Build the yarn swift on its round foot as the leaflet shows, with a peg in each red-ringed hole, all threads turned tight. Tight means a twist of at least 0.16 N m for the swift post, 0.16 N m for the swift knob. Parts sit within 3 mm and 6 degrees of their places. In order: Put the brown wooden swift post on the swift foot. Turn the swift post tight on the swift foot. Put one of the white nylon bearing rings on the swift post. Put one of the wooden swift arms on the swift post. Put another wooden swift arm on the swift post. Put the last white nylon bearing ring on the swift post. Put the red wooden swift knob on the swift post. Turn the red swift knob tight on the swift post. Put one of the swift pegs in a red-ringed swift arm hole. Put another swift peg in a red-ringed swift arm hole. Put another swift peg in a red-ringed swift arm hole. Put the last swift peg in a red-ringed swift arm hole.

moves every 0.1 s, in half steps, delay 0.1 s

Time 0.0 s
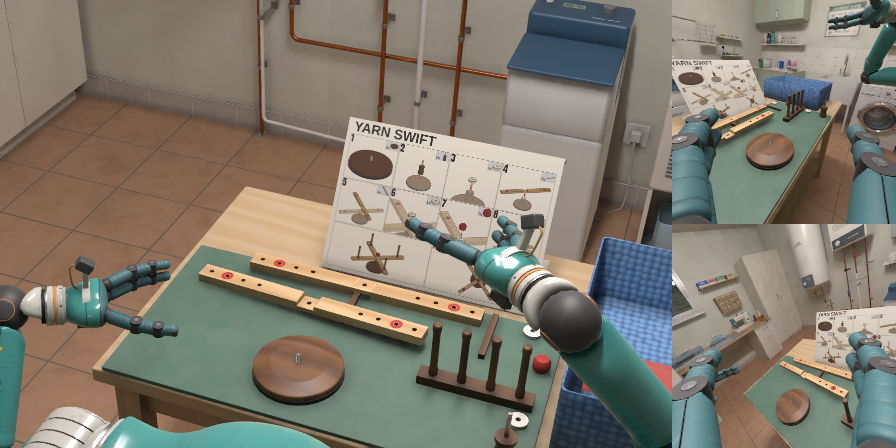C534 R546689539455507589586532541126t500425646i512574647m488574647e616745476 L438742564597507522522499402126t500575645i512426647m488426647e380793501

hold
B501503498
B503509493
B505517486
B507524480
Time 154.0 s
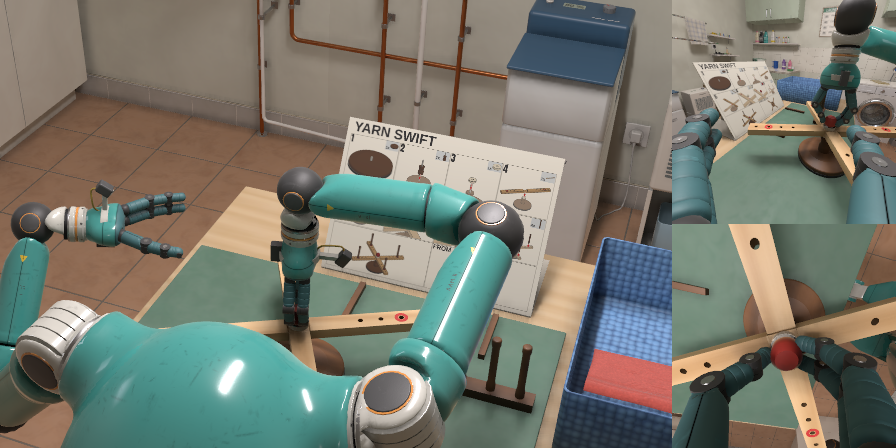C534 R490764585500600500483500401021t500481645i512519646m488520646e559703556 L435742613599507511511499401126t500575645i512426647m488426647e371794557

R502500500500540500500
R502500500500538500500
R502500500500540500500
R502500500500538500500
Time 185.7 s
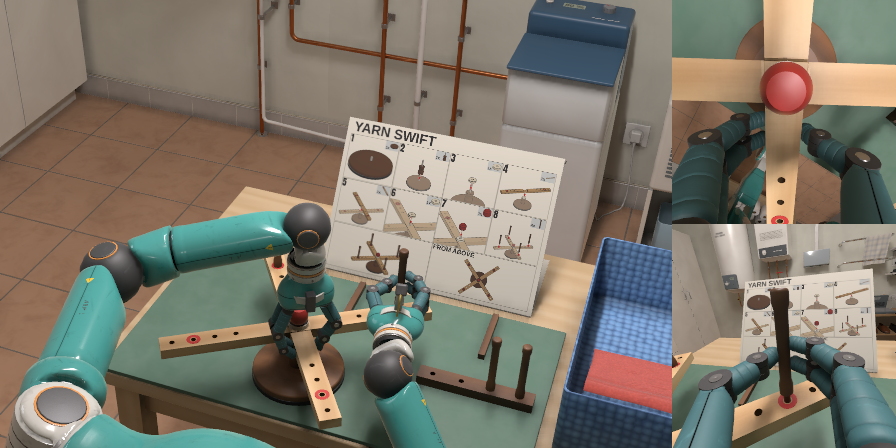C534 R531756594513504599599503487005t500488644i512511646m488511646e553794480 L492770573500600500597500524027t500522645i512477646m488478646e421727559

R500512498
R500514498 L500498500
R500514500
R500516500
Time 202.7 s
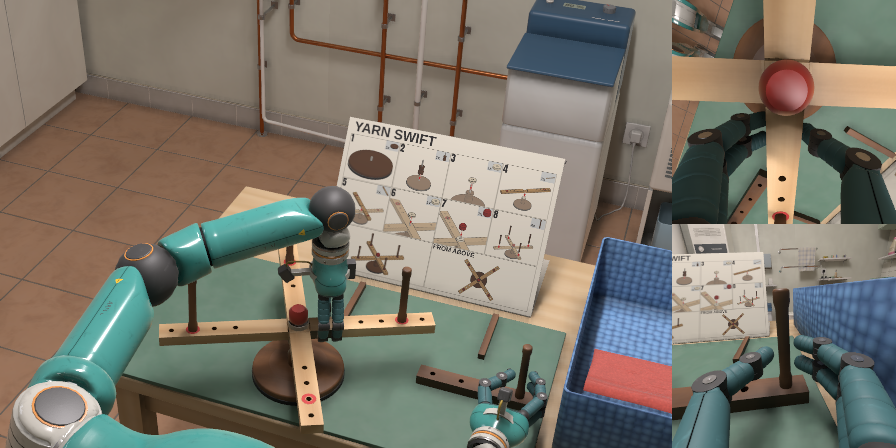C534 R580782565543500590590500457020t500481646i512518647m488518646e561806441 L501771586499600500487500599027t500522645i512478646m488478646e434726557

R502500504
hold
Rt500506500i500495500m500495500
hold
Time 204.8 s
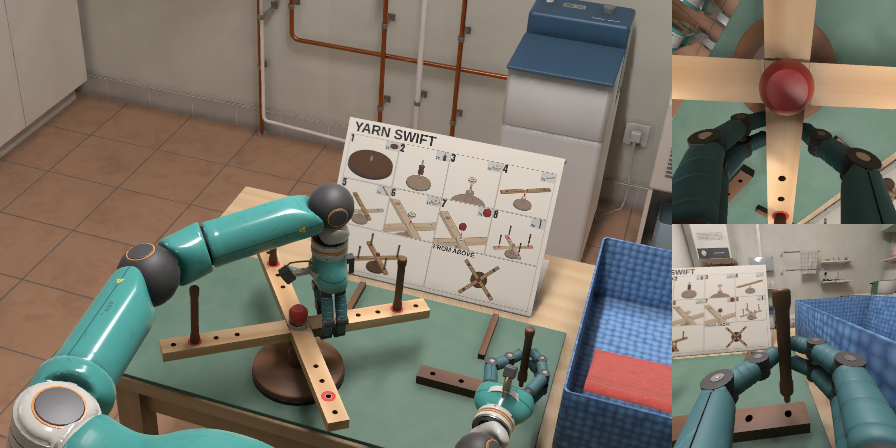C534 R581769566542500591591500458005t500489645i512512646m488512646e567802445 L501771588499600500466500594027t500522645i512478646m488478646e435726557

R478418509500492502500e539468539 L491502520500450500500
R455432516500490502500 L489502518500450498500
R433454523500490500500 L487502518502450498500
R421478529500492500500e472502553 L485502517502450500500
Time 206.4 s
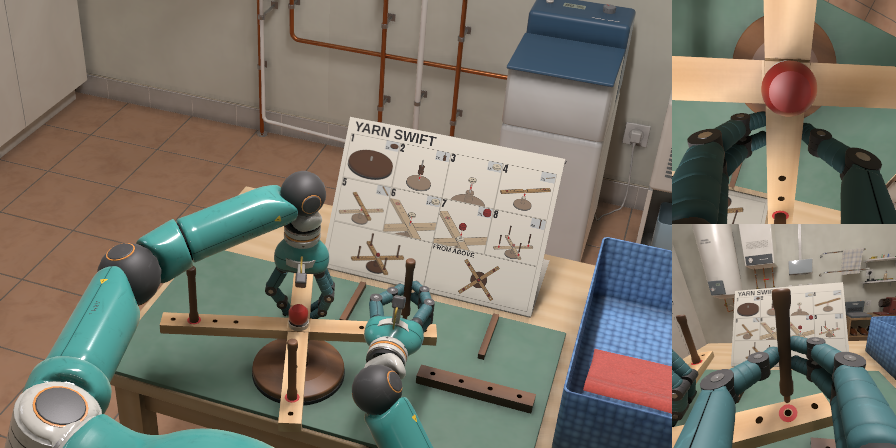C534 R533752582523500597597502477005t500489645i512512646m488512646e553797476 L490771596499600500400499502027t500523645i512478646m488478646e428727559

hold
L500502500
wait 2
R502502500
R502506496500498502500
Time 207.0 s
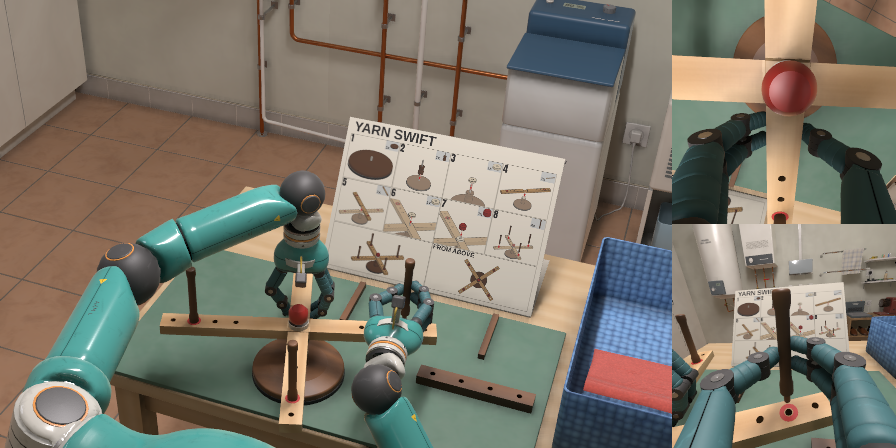C534 R533751582523500597597502477005t500489645i512512646m488512646e553796477 L490771596500600500400500502027t500523645i512478646m488478646e427727559

R502510494
R500510494498500504500
R500508496
R500508498
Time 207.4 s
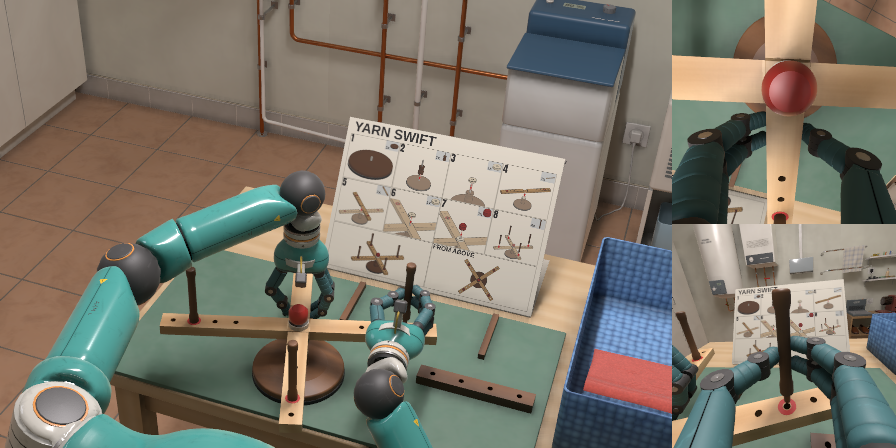C534 R533753581523502597597503477005t500489645i512512646m488512646e553797475 L490771596499600500400499502027t500523645i512478646m488478646e427727559

R500508500
R500508504
R502506504
R502506504
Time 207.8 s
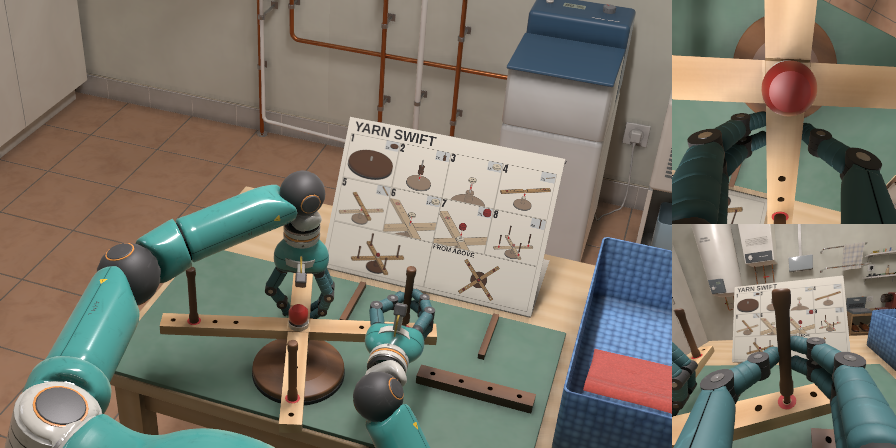C534 R533755581523502597597504477005t500489645i512512646m488512646e553798474 L490771596499600500400500502027t500523645i512478646m488478646e427727559

R502506504
R500508504
R500508502
R500510500
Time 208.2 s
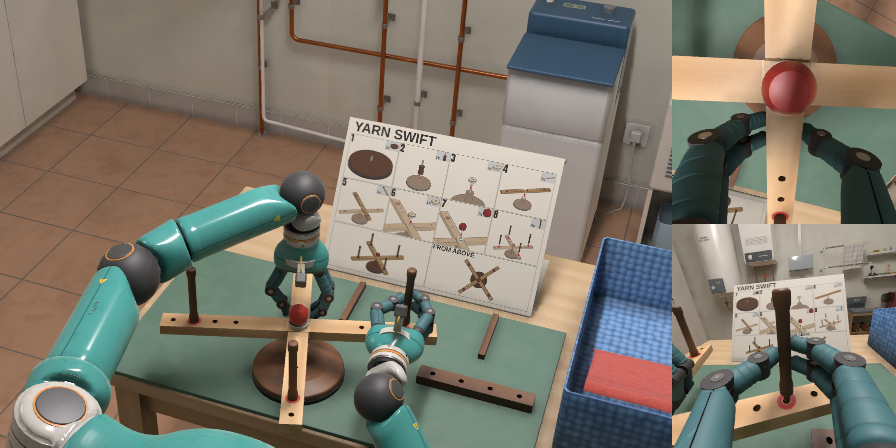C534 R533756582523502597597504477005t500489645i512512646m488512646e553798474 L490771596499600500400499502027t500522645i512478646m488478646e427727559

R500510498
R500512498
R500514498
R500516500
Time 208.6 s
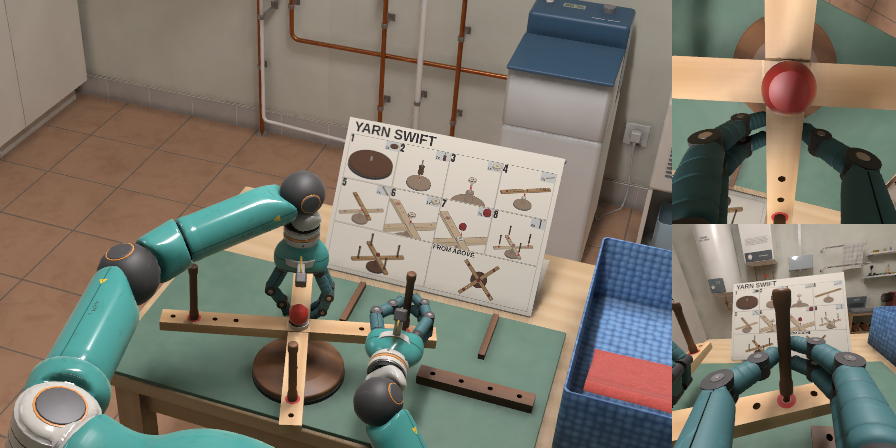C534 R533758582523502597597504477005t500489645i512512646m488512646e552799472 L490771596499600500400499502027t500522645i512478646m488478646e427727559

R500518502
R500520502
R502520500e506502492
R502520500
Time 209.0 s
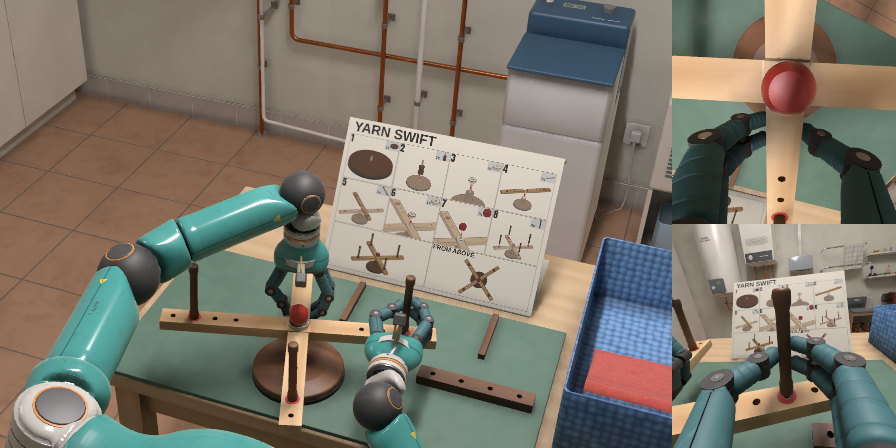C534 R533760582523501597597504477005t500489645i512512646m488512646e552800471 L490771596499600500400499502027t500522645i512478646m488478646e427727559

R502522502
R502522502
R502522502t500530482m500475487
R502526502
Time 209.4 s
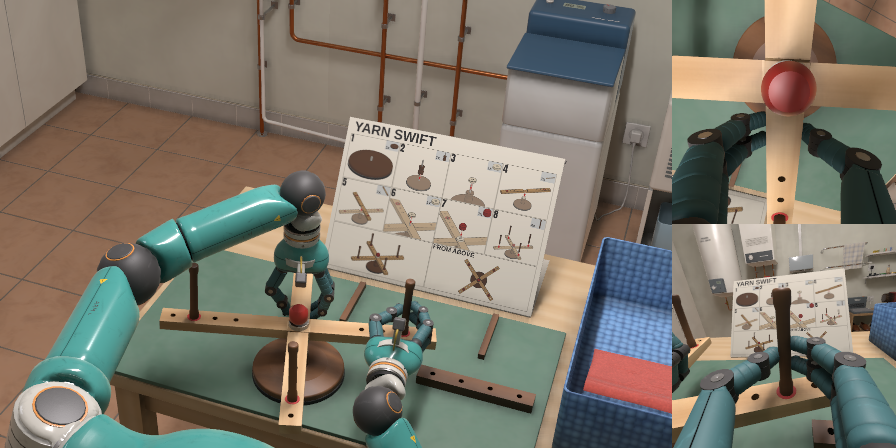C534 R533761582522500597597504478005t500489645i512512646m488512646e552800470 L490771596499600500400499502027t500522645i512478646m488478646e427727559

R500500502498500500500 L500502502
Rt500531480m500476488
hold
R502504500
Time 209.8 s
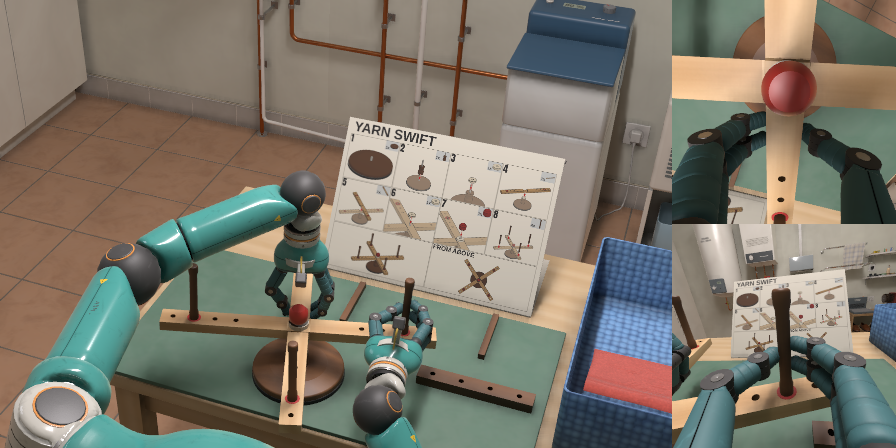C534 R533761582522501597597504478005t500489645i512512646m488512646e552801470 L490771596499600500400499502027t500522645i512478646m488478646e427727559

hold
hold
R502500500498500500500
R502496500t500524486i500481491m500481491 Lt500474488i500521493m500521492
Rt500509497i500493498m500493498 Lt500491497i500507498m500507498
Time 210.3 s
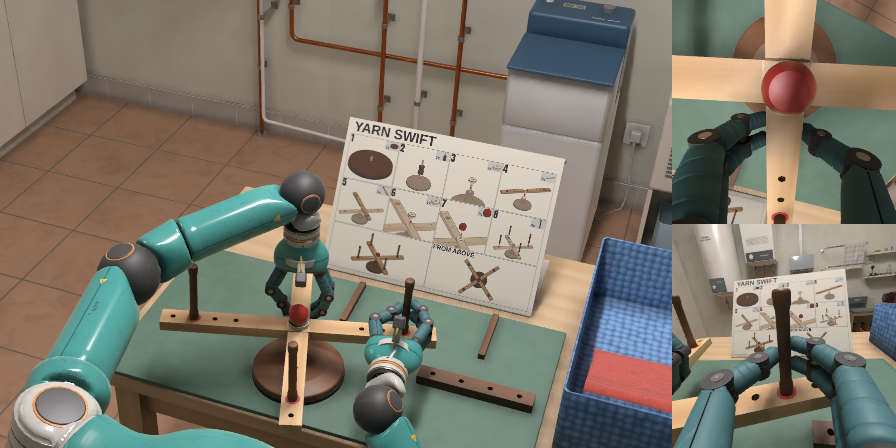C534 R533761582522501597597504478005t500489645i512512646m488512646e552800470 L490771596499600500400499502027t500522645i512478646m488478646e427727559

Rt500499500i500501500m500501500 Lt500501500i500499500m500499500
Rt500498500i500502500m500502500 Lt500502500i500498500m500498500
Rt500497499i500503499m500503499 Lt500503500i500497500m500497500
Rt500497500i500504500m500504500 Lt500503500i500496500m500496500
Rt500492500i500508500m500508500 Lt500508500i500492500m500492500
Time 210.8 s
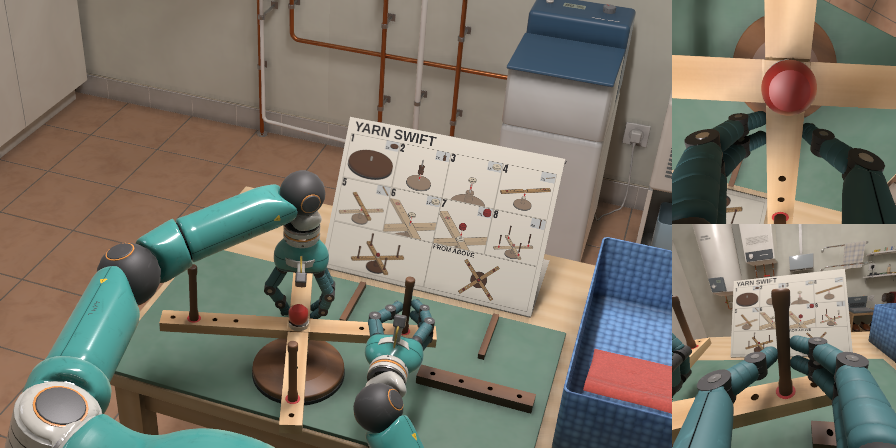C534 R533760582522501597597504478011t500485645i512514646m488514646e552800471 L490771596499600500400499502033t500526645i512475646m488476646e427727559

Rt500492500 Li500494500m500494500
Lt500505500
Rt500498500 Lm500498500
R500500498 L502496500
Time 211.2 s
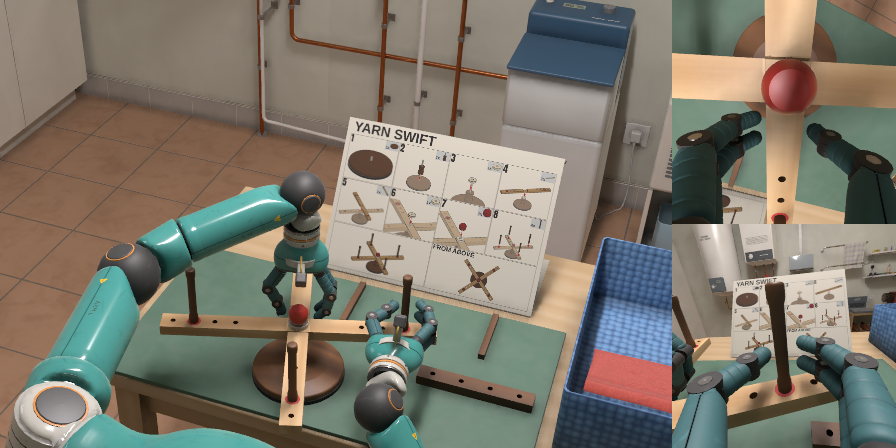C534 R533760582522501597597504478026t500477645i512521646m488521646e552800471 L490771596499600500400499502047t500533645i512469646m488469646e427727559

R497500486 L502476500
R495496472498500502500 L500450500
R499484464e508502488 L500424500e508450496
R507472462494500500500 L500408500e512426492
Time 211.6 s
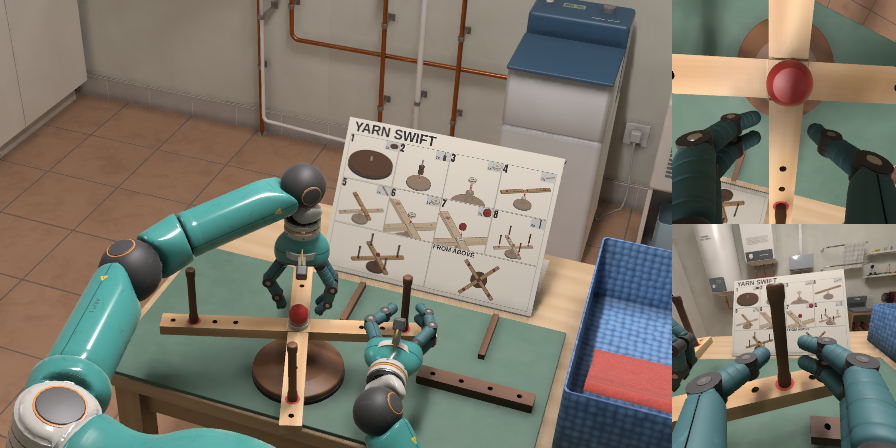C534 R533760579522502597597504478027t500477645i512522646m488522646e552801469 L490766596499600500400499502048t500533645i512468646m488468646e428724558

R517462467482500501500 L498398500e513410486
R523454473470500505500 L494396498e511408480
R525446477464500505500 L472402493e483412479
R527444479466500505500 L444418488e451424484
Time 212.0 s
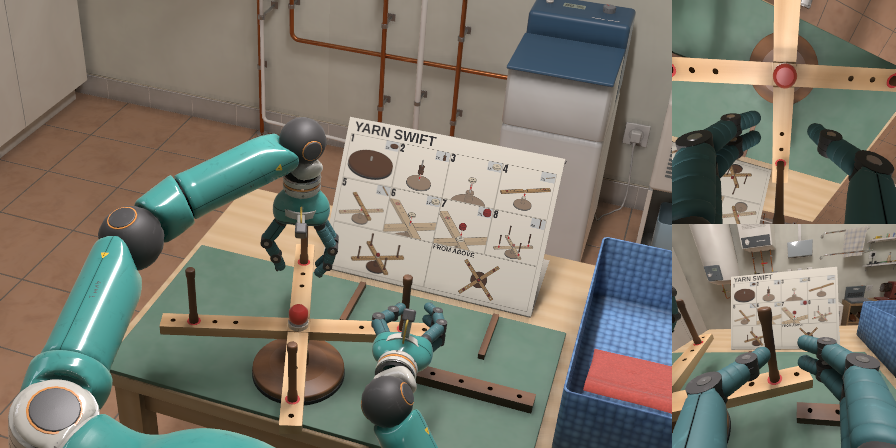C534 R536752571522515596597503477027t500477645i512522646m488522646e557797474 L490744596499600500400499502048t500533645i512468646m488468646e430706555

R525448481470500505500e507446568 L427444481e427438483
R523456485476500503500e502450560 L423466479e419456485
R518470491482500503500e502462546 L435488482e432482491
R514476495488500502500 L456490488e454492494
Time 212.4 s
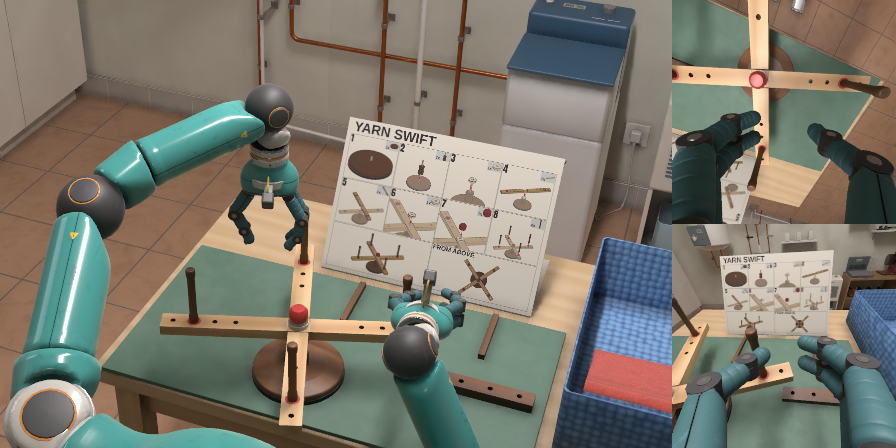C534 R542742567521536591597501477027t500477645i512522646m488522646e559785488 L475731592500600500400500502048t500533645i512468646m488468646e416692552

R508488496492500502500 L478496493
hold
R500502500500500500500
hold
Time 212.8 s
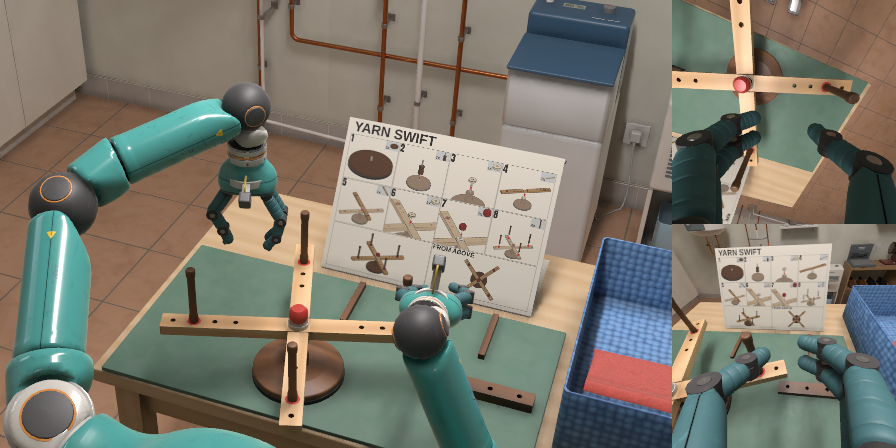C534 R543739566520542588597500477027t500477645i512522646m488522646e559780492 L469730590500600500400500502048t500533645i512468646m488468646e409691551

hold
hold
hold
hold
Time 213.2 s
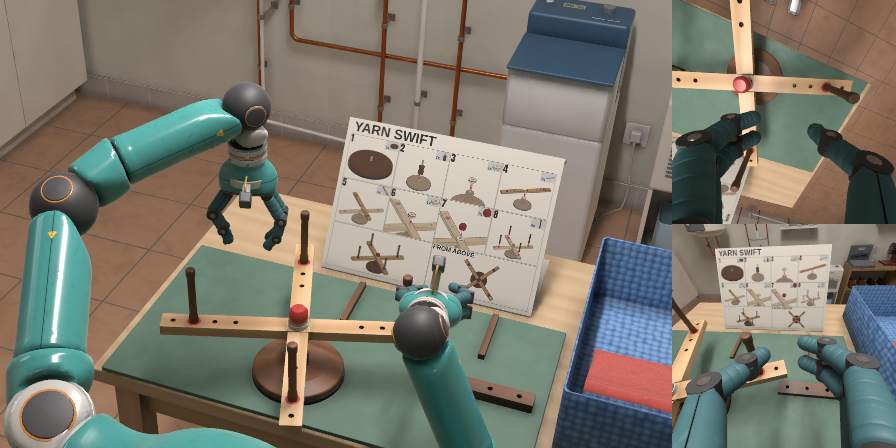C534 R543739566521542588597500477027t500477645i512522646m488522646e559780492 L469730590500600500400500502048t500533645i512468646m488468646e410691551

hold
hold
hold
hold
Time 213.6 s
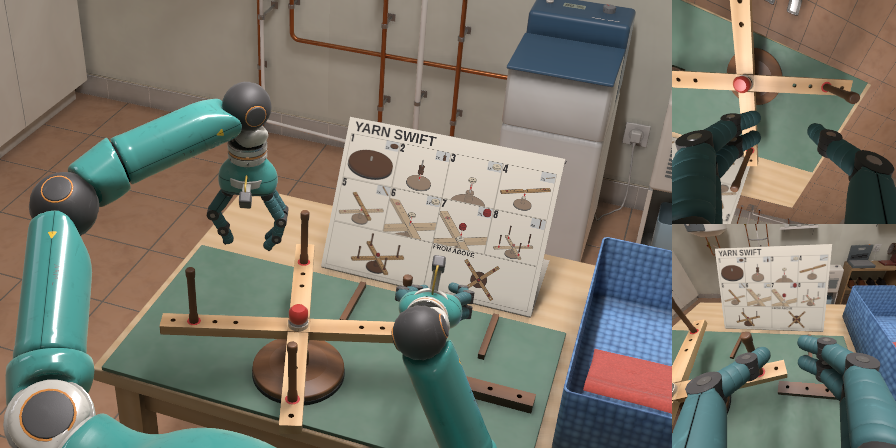C534 R543739566521542588597500477027t500477645i512522646m488522646e559780492 L469730590500600500400500502048t500533645i512468646m488468646e410691551

done
